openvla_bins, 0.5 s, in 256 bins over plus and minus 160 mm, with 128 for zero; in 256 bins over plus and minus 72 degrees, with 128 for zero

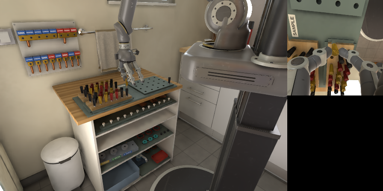R -102 -106 1019, 3 91 41, 64 30 -71, 13, tips 0 -19 176, 30 111 167, 0 18 178, -30 111 168. Base. Camera 485, 1 -89 -45

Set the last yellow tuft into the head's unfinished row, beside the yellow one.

88 147 105 128 131 130 0 128 128 128 128 128 128 128 128 128 128 128 128 128 128 128
